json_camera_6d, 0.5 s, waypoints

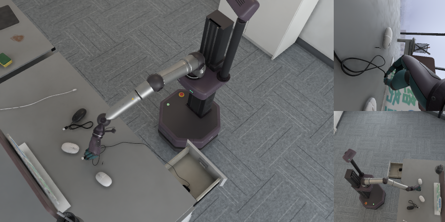R -452 258 1743, -74 55 39, 34 80 -49, 4, tips 15 32 124, 16 58 126, 7 44 67, -10 42 60, -21 40 54. Camera 2449, 4 -51 -86
{"arm": {"position": [-0.452, 0.258, 1.743], "rotation": [0.585, 0.222, 0.780, 0.343, 0.804, -0.486], "gripper": 0.004, "thumb": [0.015, 0.032, 0.124], "index": [0.016, 0.058, 0.126], "middle": [0.007, 0.044, 0.067], "ring": [-0.010, 0.042, 0.060], "little": [-0.021, 0.040, 0.054]}}

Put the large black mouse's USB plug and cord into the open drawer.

{"arm": {"position": [-0.413, 0.139, 1.583], "rotation": [0.548, 0.303, 0.780, 0.235, 0.839, -0.491], "gripper": 0.000, "thumb": [0.015, 0.037, 0.123], "index": [0.016, 0.053, 0.124], "middle": [0.007, 0.044, 0.066], "ring": [-0.010, 0.042, 0.060], "little": [-0.021, 0.040, 0.053]}}
